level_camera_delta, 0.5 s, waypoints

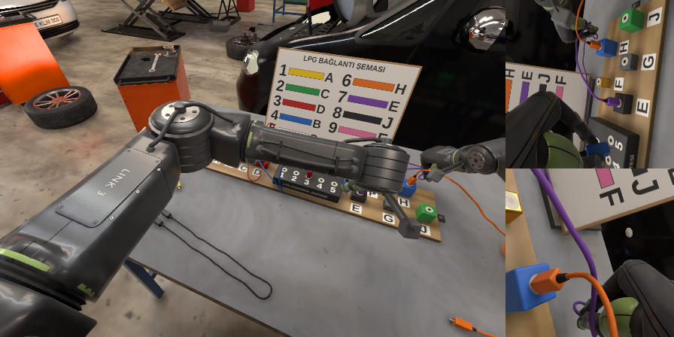R 524 508 465, 33 94 8, -21 -1 98, 0, tips 15 44 125, 17 53 126, 6 45 63, -10 43 56, -22 42 51. L 229 419 359, -26 87 42, -86 -1 -51, 2, tips 16 -35 124, 16 -57 125, 6 -45 62, -10 -43 56, -22 -42 51. Base. Head 12 45. Camera 1376, 0 71 70, 100 0 0

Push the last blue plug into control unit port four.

R500501500500500500500t504534484i506466481m500500500r500500500l501499501 L491524567534507519498t504470486i506530484r499500499l501501501 B500500500 E500500
